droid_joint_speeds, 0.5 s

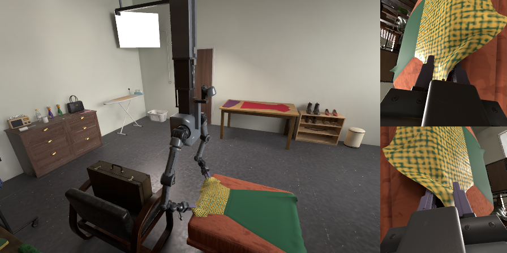R joints -3 36 -106 46 70 27 -5, 154 -252 75, 65 66 -37, 50 0 86, 35. L joints 1 34 -112 53 67 19 -12, 157 185 74, 64 -67 -37, -50 1 -87, 35. Torso joints 359. Base. Camera 616 -1323 1314, -38 85 -37, 92 40 -2

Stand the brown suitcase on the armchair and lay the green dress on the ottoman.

[-0.10, 0.26, 0.09, 0.34, -0.01, 0.08, -0.16, 0.63, -0.01, 0.22, -0.09, 0.28, 0.10, -0.01, -0.10, 0.63, 0.001, 0.000, 0.000, 0.000]
